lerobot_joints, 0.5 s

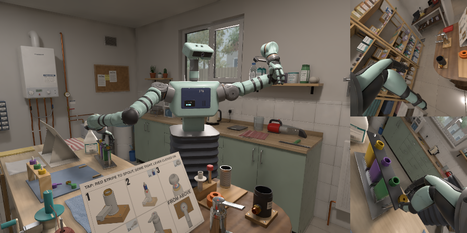R joints 60 34 129 100 -74 -97 119, 17 -574 159, 1 0 -100, -82 57 -1, 26, tips 13 21 104, 18 59 105, 3 60 105. L joints -7 104 50 118 137 -109 72, 319 365 561, 0 0 -100, -100 0 0, 81, tips 13 10 103, 18 -89 104, 3 -90 105. Torso joints 454. Base. Camera 1360 -246 571, -98 9 -17, 9 100 -1
{"right_j1.pos": 60.3, "right_j2.pos": 34.0, "right_j3.pos": 129.5, "right_j4.pos": 99.8, "right_j5.pos": -73.7, "right_j6.pos": -96.7, "right_j7.pos": 119.3, "right_grip.pos": 32, "right_thumb_x.pos": 13.4, "right_thumb_y.pos": 21.1, "right_thumb_z.pos": 104.2, "right_index_x.pos": 17.5, "right_index_y.pos": 59.2, "right_index_z.pos": 105.5, "right_middle_x.pos": 3.1, "right_middle_y.pos": 60.3, "right_middle_z.pos": 105.4, "left_j1.pos": -7.1, "left_j2.pos": 104.0, "left_j3.pos": 50.3, "left_j4.pos": 118.3, "left_j5.pos": 137.3, "left_j6.pos": -108.5, "left_j7.pos": 71.8, "left_grip.pos": 100, "left_thumb_x.pos": 12.7, "left_thumb_y.pos": 10.3, "left_thumb_z.pos": 103.3, "left_index_x.pos": 17.8, "left_index_y.pos": -89.0, "left_index_z.pos": 104.3, "left_middle_x.pos": 3.4, "left_middle_y.pos": -89.5, "left_middle_z.pos": 105.2, "t1.pos": 453.9, "forward.pos": 0.0, "left.pos": 0.0, "turn_left.pos": 0.0}

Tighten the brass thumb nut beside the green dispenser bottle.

{"right_j1.pos": 52.3, "right_j2.pos": 9.8, "right_j3.pos": 119.9, "right_j4.pos": 121.7, "right_j5.pos": -46.1, "right_j6.pos": -79.8, "right_j7.pos": 53.3, "right_grip.pos": 38, "right_thumb_x.pos": 12.3, "right_thumb_y.pos": 17.6, "right_thumb_z.pos": 104.2, "right_index_x.pos": 17.5, "right_index_y.pos": 61.2, "right_index_z.pos": 105.5, "right_middle_x.pos": 3.2, "right_middle_y.pos": 61.8, "right_middle_z.pos": 105.4, "left_j1.pos": -7.0, "left_j2.pos": 104.0, "left_j3.pos": 50.3, "left_j4.pos": 118.3, "left_j5.pos": 137.4, "left_j6.pos": -108.6, "left_j7.pos": 71.8, "left_grip.pos": 100, "left_thumb_x.pos": 12.7, "left_thumb_y.pos": 10.3, "left_thumb_z.pos": 103.3, "left_index_x.pos": 17.8, "left_index_y.pos": -89.0, "left_index_z.pos": 104.3, "left_middle_x.pos": 3.4, "left_middle_y.pos": -89.5, "left_middle_z.pos": 105.2, "t1.pos": 453.6, "forward.pos": 0.0, "left.pos": 0.1, "turn_left.pos": 0.0}
